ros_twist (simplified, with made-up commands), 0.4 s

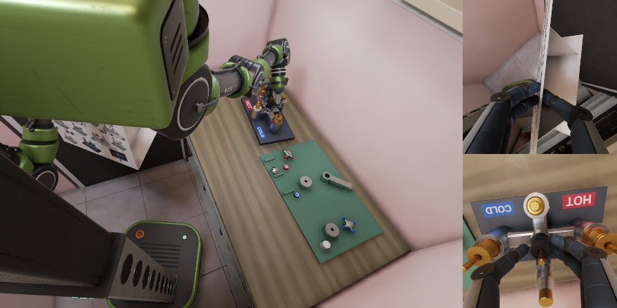R 617 -528 963, 0 0 -100, 96 30 0, 35, tips 0 -26 145, 12 25 146, -12 26 147. L 406 223 1072, -4 29 -96, 94 -32 -13, 0, tips 0 7 144, 12 -6 146, -12 -7 146. Base. Camera -175 -321 1671, 56 -4 -82, 5 -100 8

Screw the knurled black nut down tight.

right_twist: {linear: {x: 0.001, y: -0.005, z: 0.003}, angular: {x: 0.00, y: 0.00, z: 0.59}}
right_gripper: {position: 0.030}
right_thumb: {thumb_x: 0.000, thumb_y: 0.005, thumb_z: -0.001}
right_index: {index_x: 0.000, index_y: -0.005, index_z: 0.000}
right_middle: {middle_x: 0.000, middle_y: -0.005, middle_z: -0.001}
left_twist: {linear: {x: 0.000, y: 0.000, z: 0.000}, angular: {x: 0.00, y: 0.00, z: 0.00}}
left_gripper: {position: 0.000}
left_thumb: {thumb_x: 0.000, thumb_y: 0.000, thumb_z: 0.000}
left_index: {index_x: 0.000, index_y: 0.000, index_z: 0.000}
left_middle: {middle_x: 0.000, middle_y: 0.000, middle_z: 0.000}
cmd_vel: {linear: {x: 0.000, y: 0.000}, angular: {z: 0.000}}
